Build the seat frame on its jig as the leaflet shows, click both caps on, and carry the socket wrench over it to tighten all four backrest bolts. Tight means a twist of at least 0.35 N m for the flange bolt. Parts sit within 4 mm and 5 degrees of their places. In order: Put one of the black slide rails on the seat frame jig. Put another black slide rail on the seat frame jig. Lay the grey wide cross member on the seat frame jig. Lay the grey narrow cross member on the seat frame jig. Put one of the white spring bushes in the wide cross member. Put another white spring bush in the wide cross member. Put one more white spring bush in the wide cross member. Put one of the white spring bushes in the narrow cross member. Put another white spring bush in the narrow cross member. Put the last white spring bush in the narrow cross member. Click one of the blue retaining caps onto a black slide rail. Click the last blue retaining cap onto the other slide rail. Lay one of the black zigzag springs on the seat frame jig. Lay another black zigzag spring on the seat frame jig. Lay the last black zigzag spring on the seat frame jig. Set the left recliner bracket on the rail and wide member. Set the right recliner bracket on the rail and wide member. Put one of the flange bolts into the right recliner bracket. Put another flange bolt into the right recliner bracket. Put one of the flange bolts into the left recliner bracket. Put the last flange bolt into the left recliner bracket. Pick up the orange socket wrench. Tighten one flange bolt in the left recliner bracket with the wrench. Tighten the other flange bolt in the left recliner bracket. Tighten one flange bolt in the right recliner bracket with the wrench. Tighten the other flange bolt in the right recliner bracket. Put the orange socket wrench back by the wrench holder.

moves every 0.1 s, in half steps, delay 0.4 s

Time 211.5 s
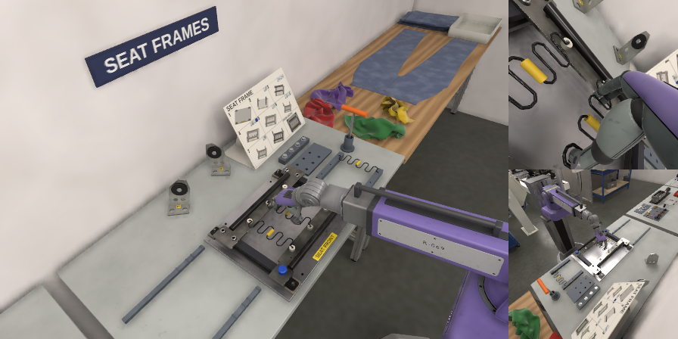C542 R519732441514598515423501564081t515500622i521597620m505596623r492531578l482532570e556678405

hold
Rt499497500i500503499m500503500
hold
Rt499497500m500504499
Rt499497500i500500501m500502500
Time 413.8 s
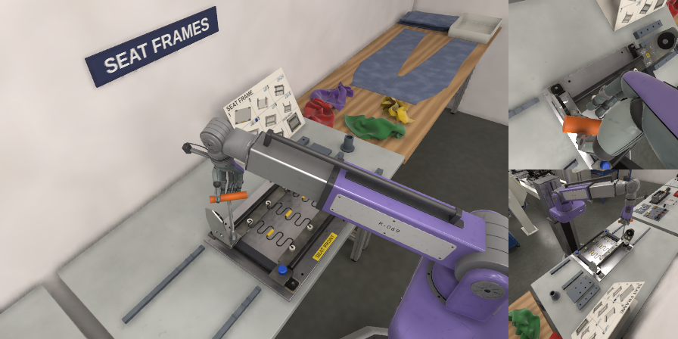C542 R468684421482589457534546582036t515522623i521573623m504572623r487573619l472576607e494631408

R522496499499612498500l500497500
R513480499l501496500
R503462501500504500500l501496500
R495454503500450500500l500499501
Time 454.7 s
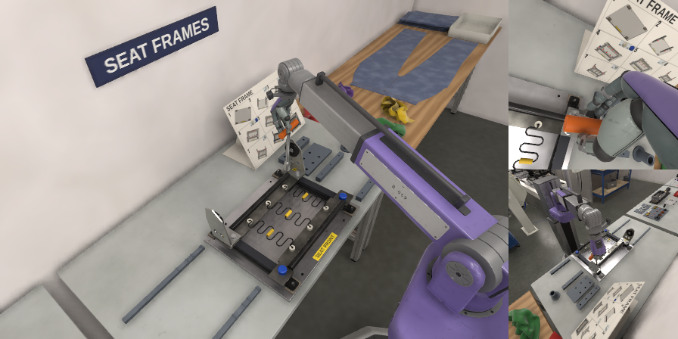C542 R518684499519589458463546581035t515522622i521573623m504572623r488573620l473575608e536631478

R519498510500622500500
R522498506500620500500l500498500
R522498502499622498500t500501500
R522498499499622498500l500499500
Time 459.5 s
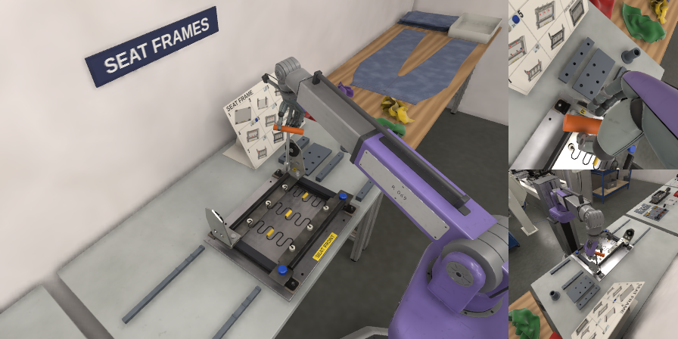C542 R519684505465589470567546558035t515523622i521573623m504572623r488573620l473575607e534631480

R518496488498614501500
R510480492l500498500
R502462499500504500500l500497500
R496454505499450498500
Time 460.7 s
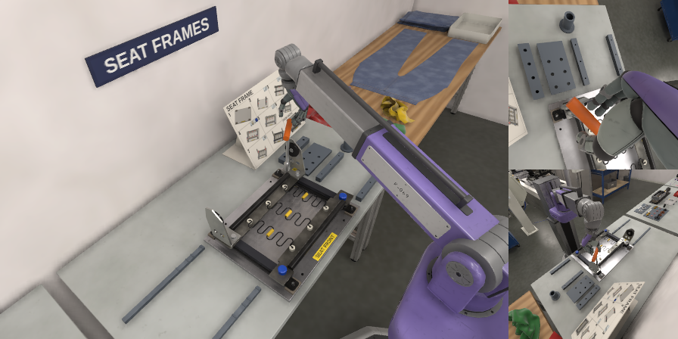C542 R522674506454589497589546505034t515523622i521573623m504572623r488573620l473573608e534623482

R488498482501376502500
R495498478501376502500
R498498476501376502500
R503500476501378502500
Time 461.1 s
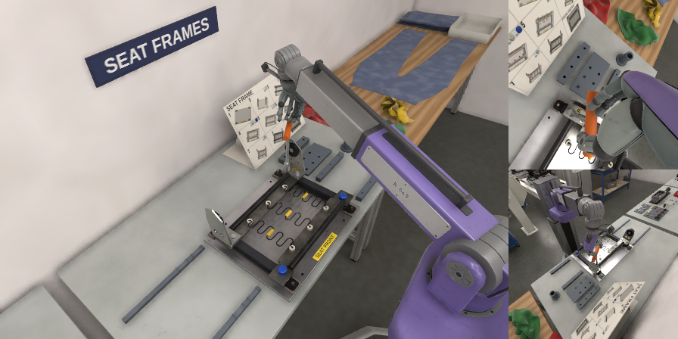C542 R519674504469589466561546565034t515523622i521573623m504572623r488573620l473575608e534622480

R506500478500384500500
R510504481500392500500
R512514484498404501500
R510540490498432501500
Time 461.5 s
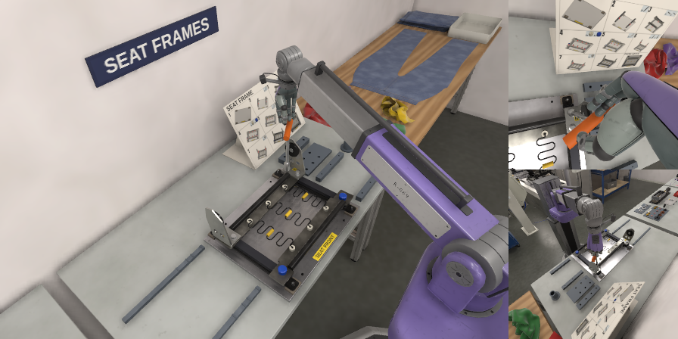C542 R518674500511589455479546586034t515523622i521573623m504572623r488573620l473575608e535623478

R506560494498460501500
R505546497500482500500
R504518498
hold
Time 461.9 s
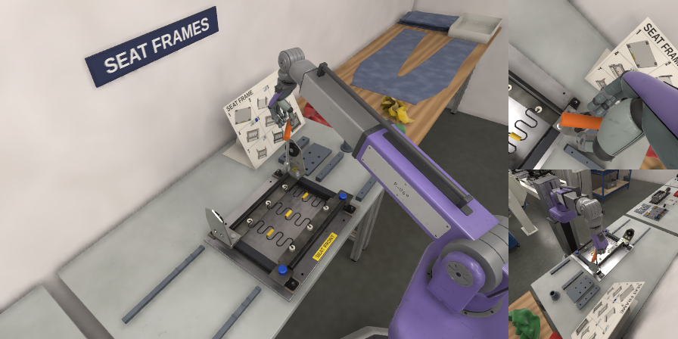C542 R520676497539589475425546548034t515523622i521573623m504572623r488573620l473575608e537624478

R502498499
hold
hold
R495498507500548500500
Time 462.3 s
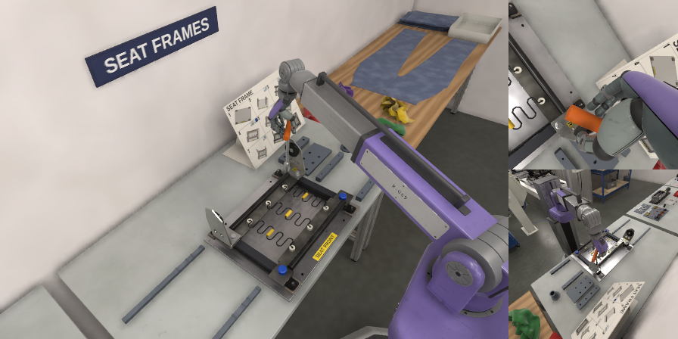C542 R521684496543589483418546533034t515523622i521573623m504572623r488573620l473575608e537631478

R490498515500598500500
R490498519500622500500
R494498519500624500500
R499498519500622500500
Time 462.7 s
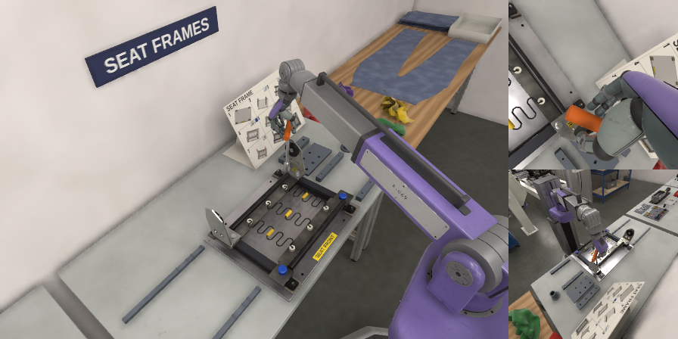C542 R521684496543589483418546533034t515523622i521573623m504572623r488573620l473575608e537631478

R503498519502622499500
R508498519502622499500l499499500
R511498517502622499500
R518498515502622499500
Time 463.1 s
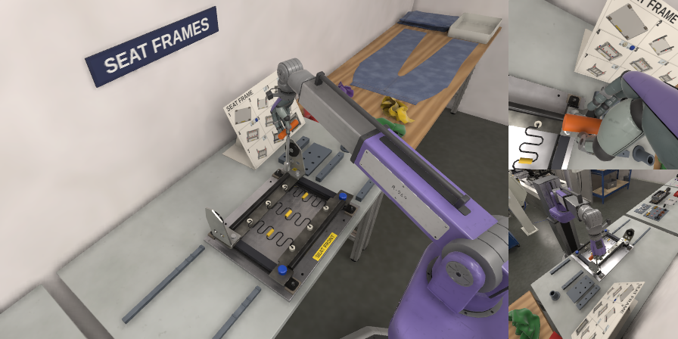C542 R518684499524588460454547576035t515523622i521573623m504572623r488573620l473575608e536631479

R520498512500622500500l500498500
R522498506500622500500
R522498502500622500500
R521498497500622500500t500499500
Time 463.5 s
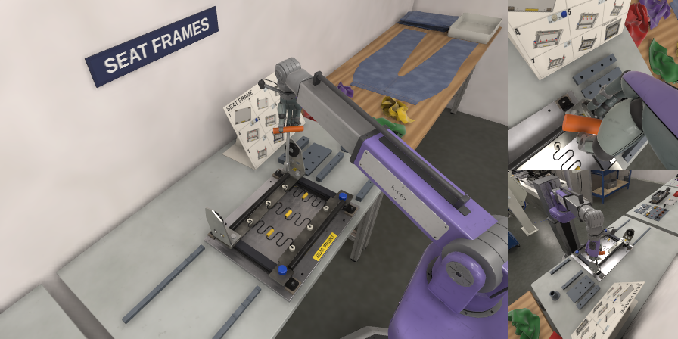C542 R518684503481589458537546580035t515523622i521573623m504572623r488573620l472575608e534631480

R521498493500622500500
R519498489499622498500t499500500
R518496488499612498500t500501500
R510480492t500501500
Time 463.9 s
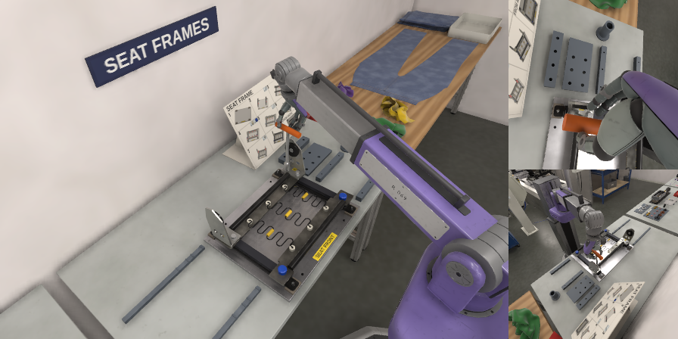C542 R520684506457589483582547533035t515523622i521573623m504572623r488573620l472574607e534631481

R502462499498502501500
R494452506498452501500
R491456509500420500500
R486470508500396500500
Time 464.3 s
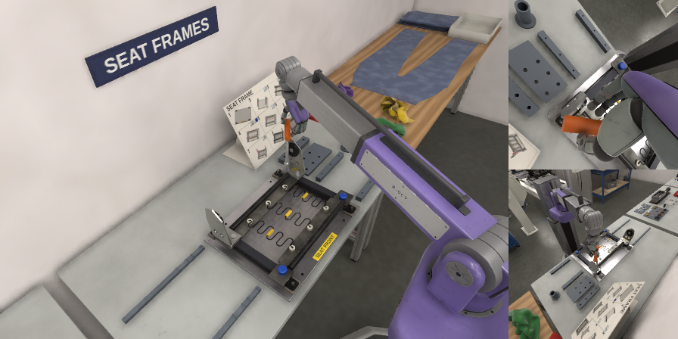C542 R525684506461589526575546452035t514522622i521573623m504572623r488573620l473574607e535631482

R482484505500382500500
R480494502500378500500
R480496497501378502500
R480498493501376502500
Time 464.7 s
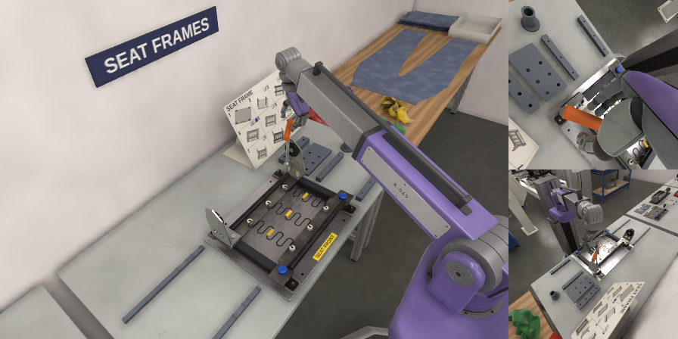C542 R524677506458589520580546462035t515522622i521573623m504572623r488573620l473573608e534624483

R483498489501376502500
R485498485501376502500
R489498481501378502500
R493498479501376502500
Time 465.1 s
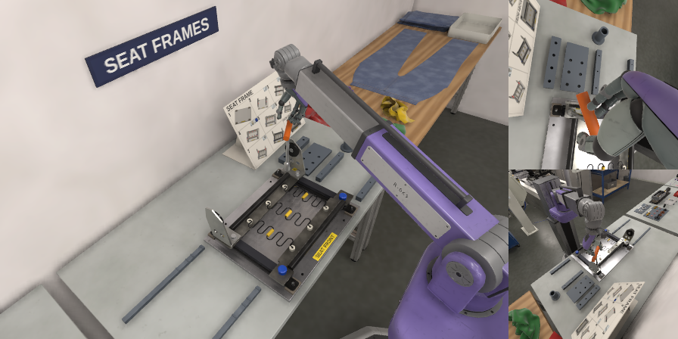C542 R520674506459589478579546541035t515522622i521573623m504572623r488573620l472573608e533623481

R498498476501376502500
R504498477501380502500
R508500477501380502500
R514508483508382510500
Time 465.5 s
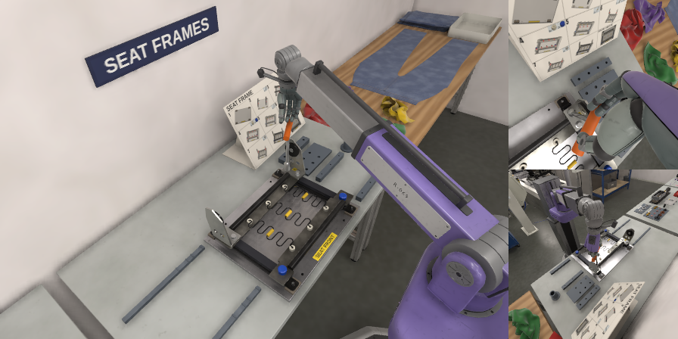C542 R517674503486589456528547584035t515523622i521573623m504572623r488573620l472573608e534623480

R518518490512388518500
R520536498514418526500
R516548505513454527500
R512548505506482519500
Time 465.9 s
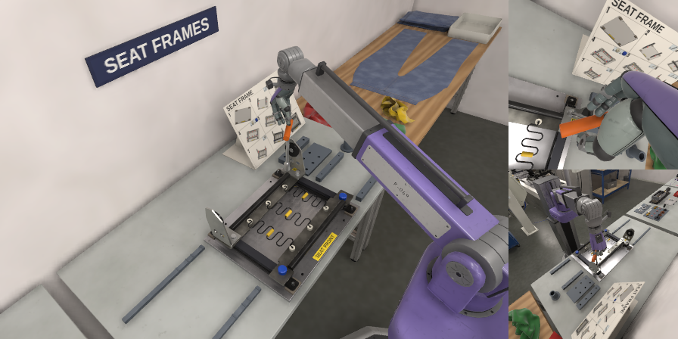C542 R519674498528589464446546570035t515523622i521573623m504572623r488573620l472573608e536623478

R505534502
R502518499
hold
hold
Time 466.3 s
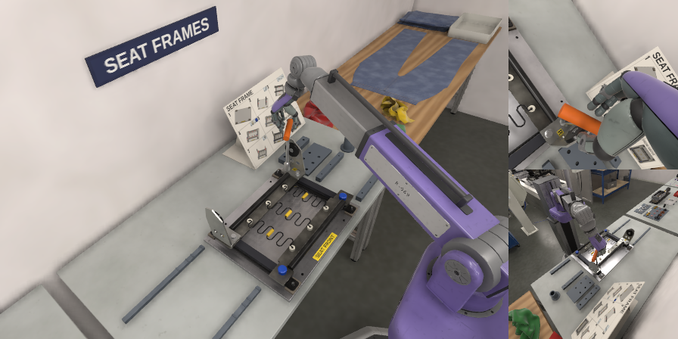C542 R521680498530595489411532532035t515523622i521573623m504572623r488573620l472573608e546630477

hold
Rt500504500i500499500m500497500r500496500l500494500
Rt500505500i500497500m500496500r500494500l500493500
Rt500505500m500496500r500494500l500493500
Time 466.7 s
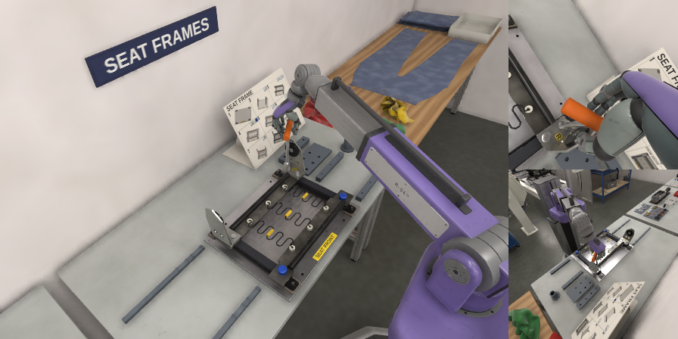C542 R522686499525596492408526528035t515523622i521573623m504572623r488573620l472573608e548635477

Rt500505500i500497500m500496500r500494500l500494500
Rt500504500i500497500m500496500r500494500
Rt500504500m500496500r500494500l500496500
Rt500505500i500497500m500496500r500494500l500501500
Rt500499499i500497500m500496500r500494500
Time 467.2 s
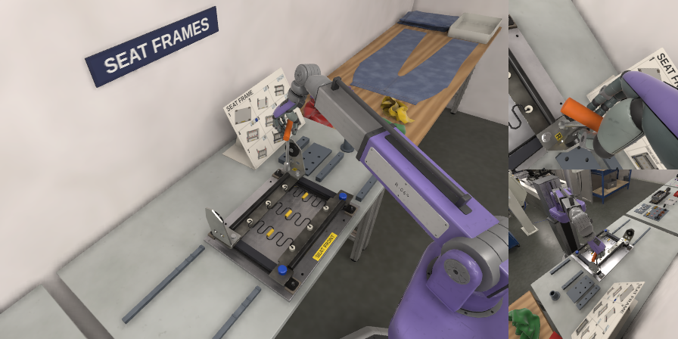C542 R522686499525596492408526529027t515527622i521570623m504568623r488567620l472566608e548635477

Ri500497500m500496500r500499499
Ri500497500m500496500
Ri500497500m500496500
Ri500497500m500496500
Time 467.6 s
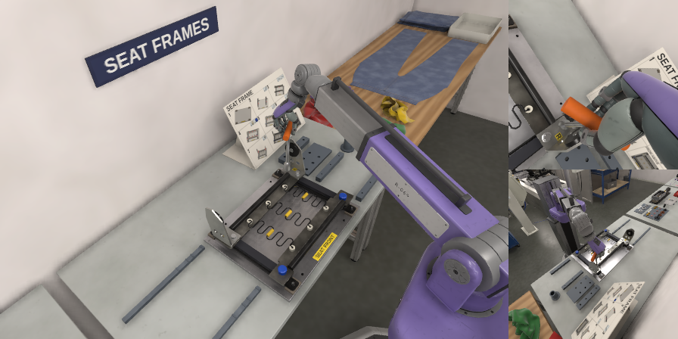C542 R522686499525596492408526528019t515531622i521567623m504563623r487561620l472564608e548635477

Ri500496499m500501500
Rt500500501r500501500
Ri501497500
Ri501500500
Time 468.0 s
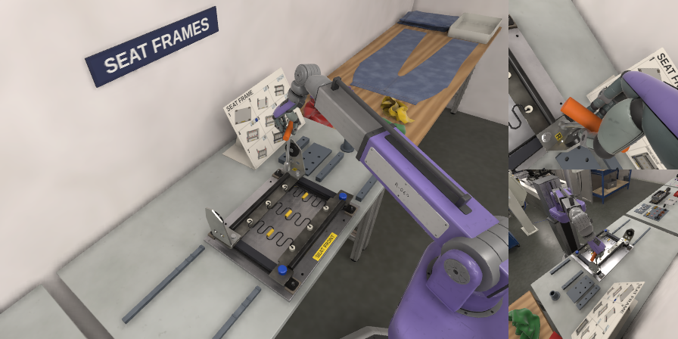C542 R522686499525596492408526528018t515528621i521564623m504560623r487560619l472565608e548635477

hold
Ri500499500
Ri500495499r500501500
hold
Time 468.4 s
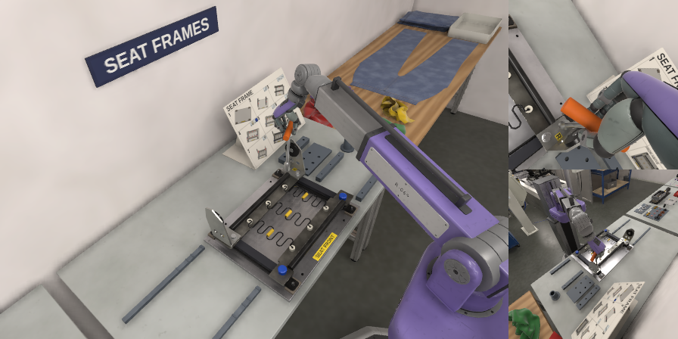C542 R522686499525596492408526529017t515528622i521560622m504561623r487561619l472565608e548635477

Rt500504499i500499500
Rt502518494i499494498m500496498r500499500
Rt504531487i499487496m500492497r500497499l500499500
Rt505536481i498479492m500489495r501496499
Rt505533483r501496499
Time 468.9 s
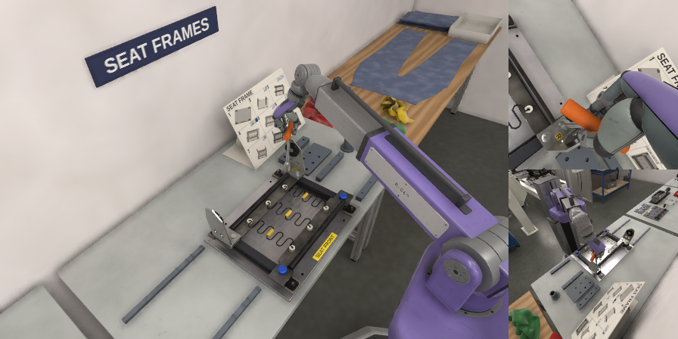C542 R522686499525596492408526529017t515527623i522558622m504561623r487562619l472565608e548635477

Rt505534482i497479491m501488495l500499500
hold
Rm501489496r500496499l501498500
hold
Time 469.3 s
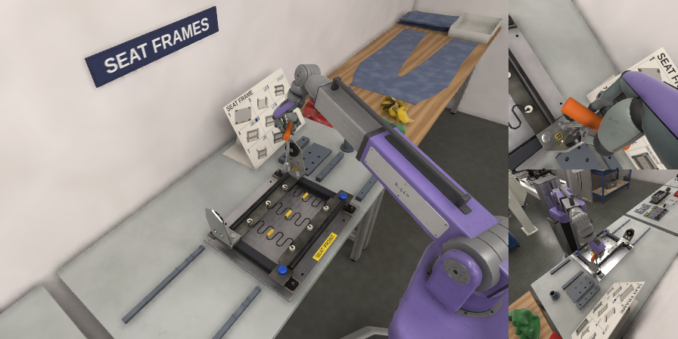C542 R522687499525596492408526529011t515533621i526557622m504560622r488561619l472564608e548635477

hold
Rt504533483i503478491l499498500
hold
hold
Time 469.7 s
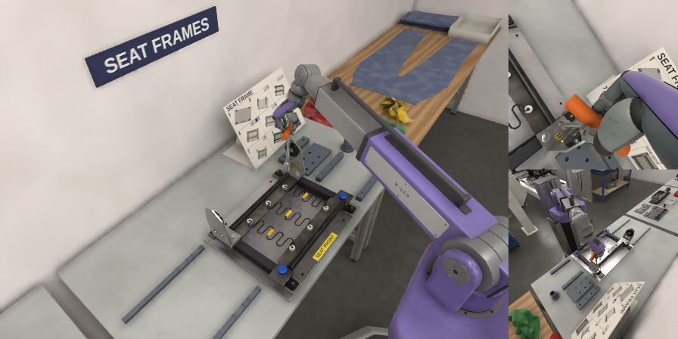C542 R522687499525596492408526529010t516533621i518558621m504558622r488558618l473563608e548635477

hold
R502494499500516500500
R500494500500532500500t503533483i501477491l500499500
R500496500500538500500
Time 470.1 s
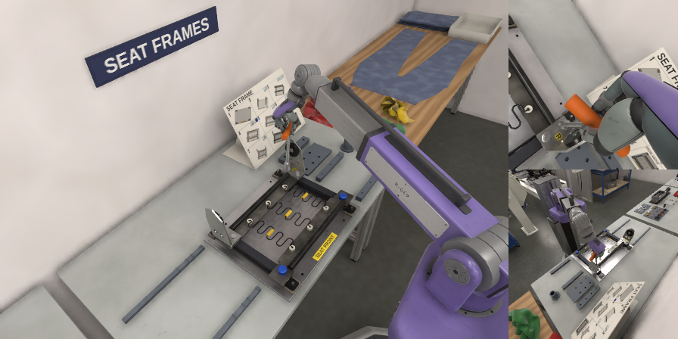C542 R522687499525596492408526529010t516533621i518558622m504558622r488558618l472561608e548635477

R498496501502538499500
R500496500500540500500t503533483i498479491l500499500
R500496500500540500500
R500496500500540500500
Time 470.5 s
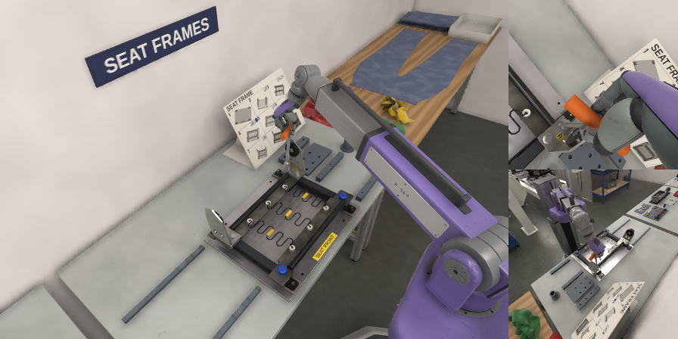C542 R522686499523596488413526541010t516533621i520558622m504559622r488558618l472561608e548635476

R498496501500540500500i496481493m501489495l500497500
R501496502500540500500
R501496502500538500500
R501496502500538500500i504478491m500490495l500497500
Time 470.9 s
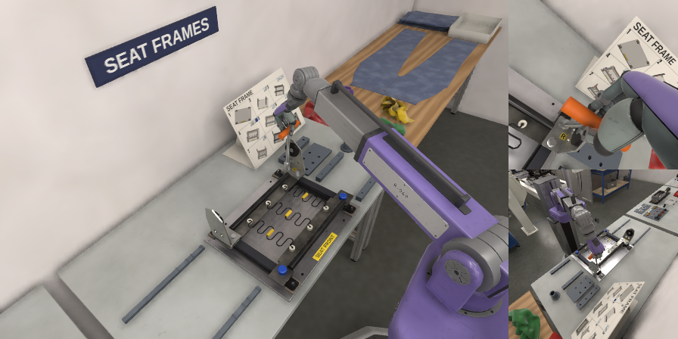C542 R521687499520596483425526561010t515532621i524556622m504559622r488559619l472561608e547635472

R501496502500540500500
R501496502500540500500
R501496502499540498500
R503496501499540498500
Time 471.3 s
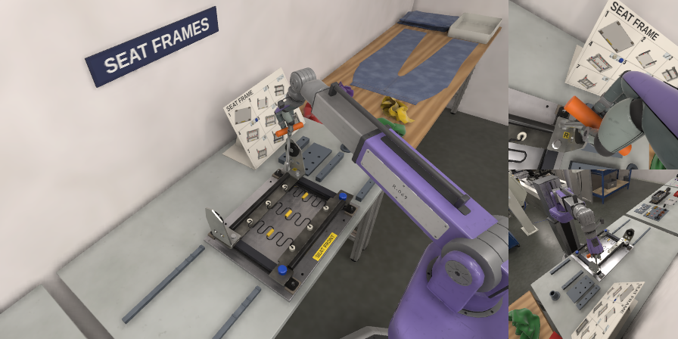C542 R521687500515596478445526579010t514533621i516557621m505558622r488558619l472558608e545635470

R503496501502540499500
R503496501502540499500
R504496503500540500500i501480492l499497499
R504498503500542500500
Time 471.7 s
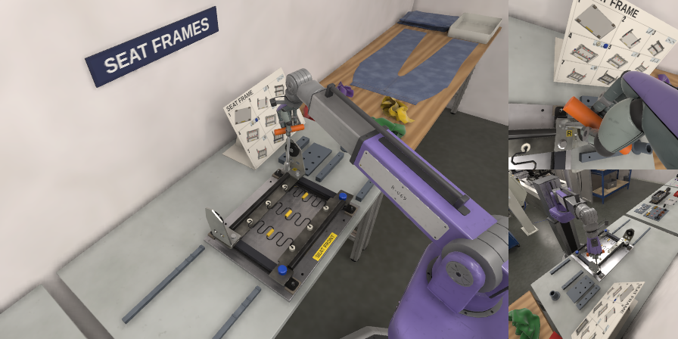C542 R520687500507596474472527592010t514532621i519556621m504558622r488558619l472558608e542635468

R503498501500540500500t507535483i501482493
R502496499500530500500i499484494l498495499
R503496501500522500500
R504496500500518500500t510536482i502483493m500491496l498494499
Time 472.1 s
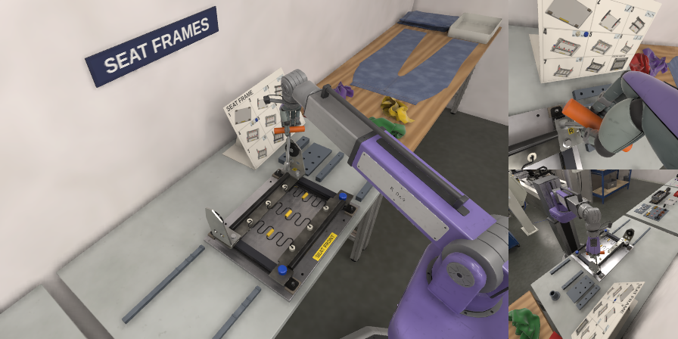C542 R520687501501596473495527596010t512532621i519555621m504558622r488559619l473560608e539635467

R504496498500516500500i500486494l497493499
R504496498500516500500i498488495r499498499l496493499
R502496499498516501500i497490496m501492497
R502498499500500500500t511537482i500487495l496494499
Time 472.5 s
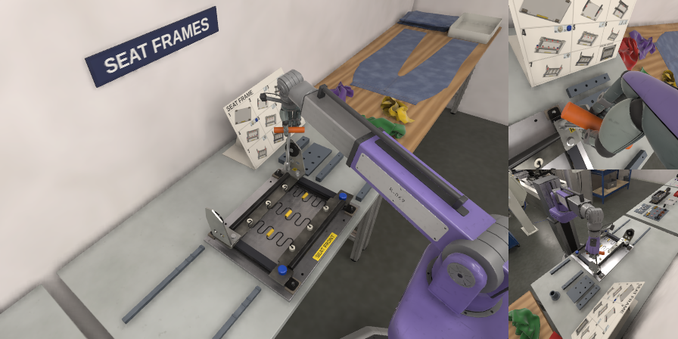C542 R520687502495596474516526595010t511530622i521553621m504558622r488559619l473562608e536635467

hold
hold
Ri497487495m501491496l496496499
hold
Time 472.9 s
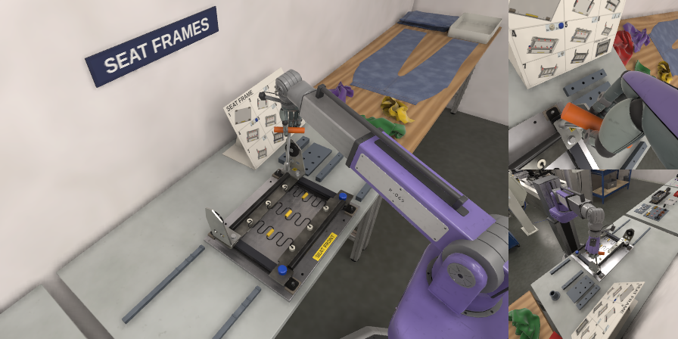C542 R520687502493596474524527594010t511531622i520554621m504558622r487560619l472563608e535635467

hold
R504496498500510500500t510536482i498486495l496497500
R504496498500522500500
R502496499500522500500
R502496499500514500500r501497499l497492499
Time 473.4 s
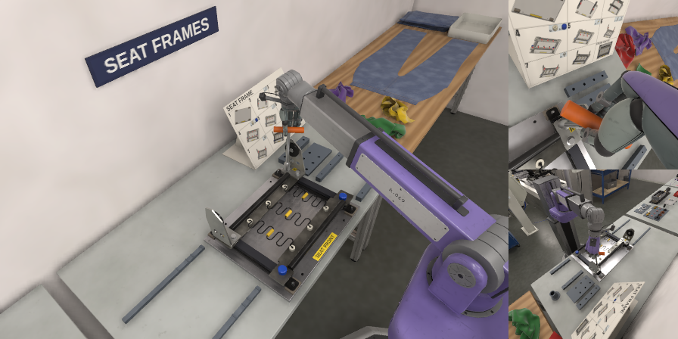C542 R520687502495597475520526594010t513531622i522555621m505558622r487560619l472562608e535635467

hold
R504496498t513537481i498488495l497490499
hold
R504496498500502500500t510527489i499491497m500493498r500498499l500495499
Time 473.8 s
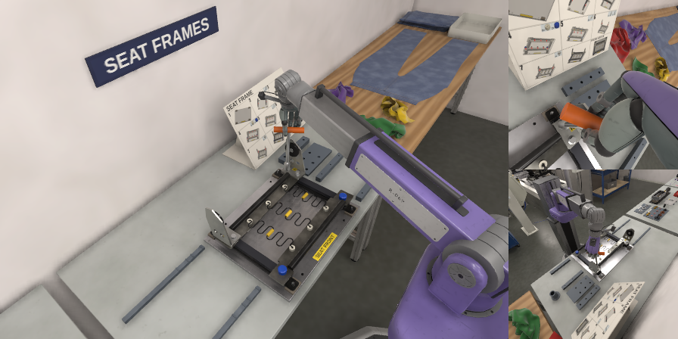C542 R520687502492597475528526592010t512531622i522554621m505559622r486561619l472565609e534635467

R501496497498490501500t502508498i501497499m500498499r500499500l499500500
R500494496498478501500t498499500i501500500m500501500r500502500l501503500
R500494496498470501500i501500500m500501500l500504500
R500496496500466500500t498499499m500502500r500503500l500504500
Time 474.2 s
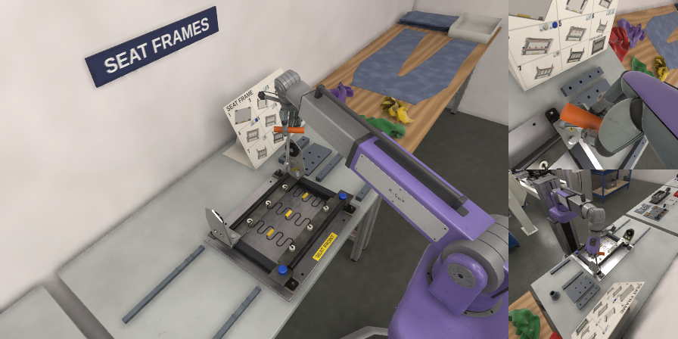C542 R520687502492597475529526592010t513531622i520554621m505558622r487560619l471563609e534635467

R501496497500466500500i501500500l500504500
R500496496498470501500t499498499i500502500m500504500r500504500l501503500
R501496497498480501500t500496499i500508501m500507500r500507500l501503500
Rt502494499i499515501m499510500r500510501l500505500
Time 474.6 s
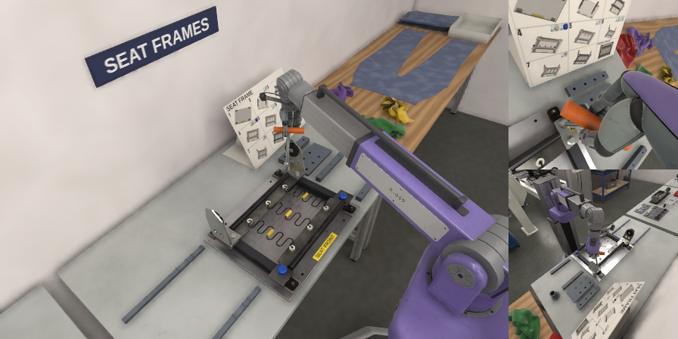C542 R520687501495596474516527595014t513528623i521556621m505559622r487561619l472564608e536635467

Rt503493500i499517501m499511501r500511501l500507499
Rt502497501i499510500r500507500
Rt501500500i500503499m500503500r500503500l500503500
Rr500499500
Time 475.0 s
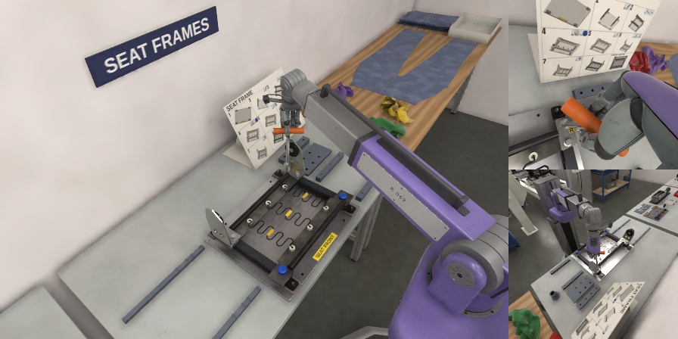C542 R520686501501596473496527596020t512526622i522559622m505563622r487565619l473569608e538635467

Rt501502500i500499500m500499500r500498500
R502502499
hold
hold
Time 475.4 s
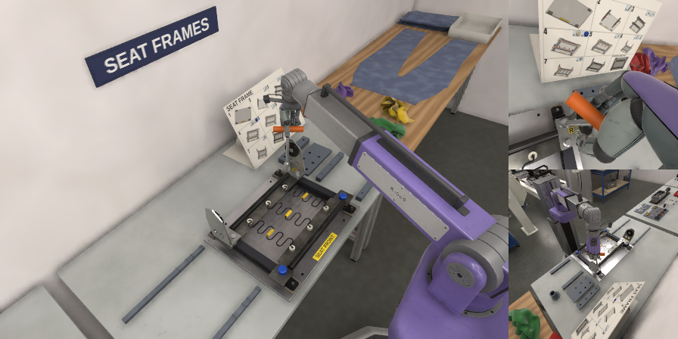C542 R520686501501596473496527596038t514520622i521574623m504574623r487575619l473575608e538635467

hold
Rt500502500i500497500m500497500r500498500l500498500
Rt500505500i500494500m500494500r500495500l500495500
Ri500494500l500495500
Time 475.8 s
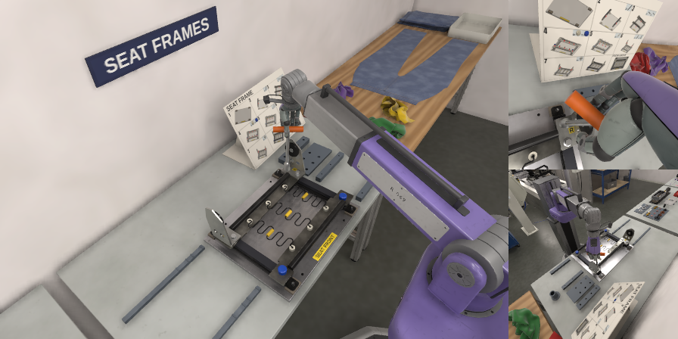C542 R520687501501596473496527596035t515522622i521573623m504573623r487574619l472575608e538635467

Rt500504500i500494500m500494500r500495500l500494500
Rt500504500i500494500m500494500r500495500l500493500
Rt500504500i500494499m500494500r500495500
Rt500504500i500494499m500494500r500495500l500495500
Rt500504500m500494500r500495500l500496500
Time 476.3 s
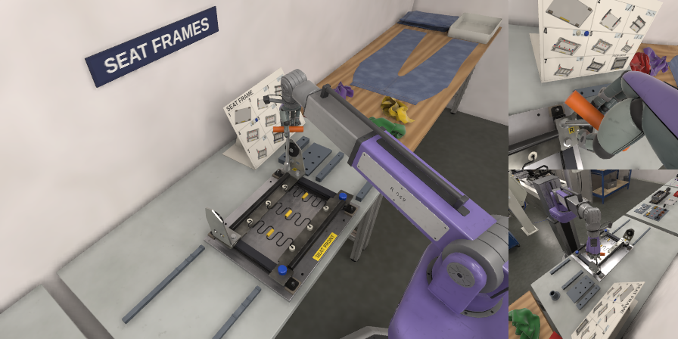C542 R520687501501596473496527596027t515526622i521568623m504568623r487570619l473571608e538635467

Rt499504500m500494500r500495500l500496500
Rt500502499i500502500m500499499r500495500l500495500
Rt500509497i500499500m500498498r500495500
Rt501515494i499496499m500496497
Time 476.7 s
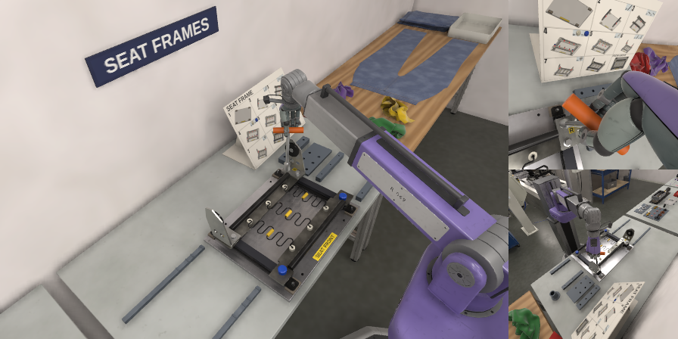C542 R520687501501596473496527596015t516530622i521561622m504561623r487563619l473564608e538635467

Rt501516494i499493498m500494497
Rr501497499
Ri500492498m500493497l500499500
Rr501497499
